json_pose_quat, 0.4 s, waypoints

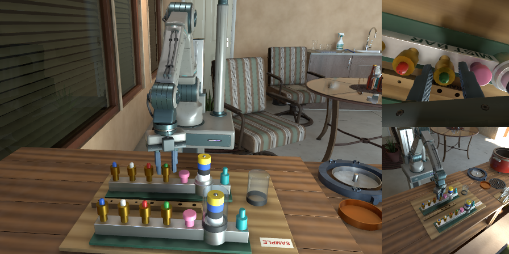R 582 -16 896, 1 0 -100, -36 93 0, 36. Base. Camera 1330 114 1308, -94 -7 -34, -8 100 0
{"arm": {"position": [0.582, -0.016, 0.896], "rotation": [0.003, -0.184, 0.983, -0.001], "gripper": 0.036}, "base": [0.000, 0.000, 0.000]}

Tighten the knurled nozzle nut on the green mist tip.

{"arm": {"rotation": [0.000, -0.587, 0.809, -0.003]}, "base": [0.000, 0.000, -0.001]}
